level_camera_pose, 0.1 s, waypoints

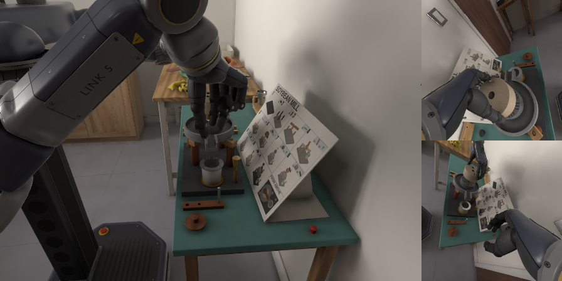R -1 202 394, 0 100 0, 49 0 87, 30, tips 14 25 124, 24 69 125, 7 70 125, -10 40 66, -21 39 59. L -10 302 795, 0 100 -3, -57 2 82, 94, tips 13 8 124, 21 -103 125, 4 -101 126, -13 -97 122, -28 -98 106. Base. Camera 1301, 0 51 86, 100 1 0
R500550349500600500549500587030t500500500i500500500m500500500r500500500l500500500 L498575449500600497443502582094t500500500i500500500m500500500r500500500l500500500 B500500500

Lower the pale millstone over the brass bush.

R500550349500600500548500587030l499500500 L498574449500600497443503582080t501456501i497524504m501517499r500505501
